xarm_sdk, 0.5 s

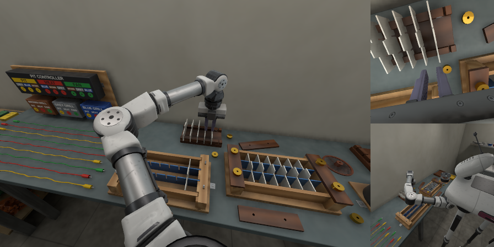R 759 0 987, -1 0 -100, 2 -100 0, 18. Base. Camera 254 16 1410, 77 15 -63, 19 -98 0
arm.set_servo_cartesian([759.4, 0.2, 987.4, 179.8, 0.3, 1.2])
arm.set_gripper_position(140)
base.move(0.0, 0.0, 0.0)

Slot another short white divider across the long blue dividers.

arm.set_servo_cartesian([822.2, -17.9, 984.0, 179.8, -0.2, 1.3])
base.move(0.0, -0.2, 0.0)
